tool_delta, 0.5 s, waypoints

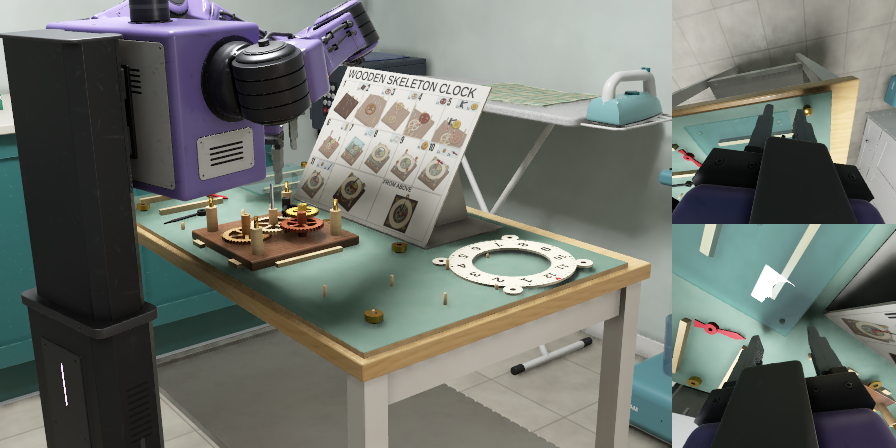R -168 440 1750, 0 100 0, 98 0 -18, 65. L -133 433 2025, 0 100 1, 97 0 24, 31. Base. Camera 501, -1 30 95, 100 2 0

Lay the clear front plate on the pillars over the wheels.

R500502534499500499500 L499501540 B500500500
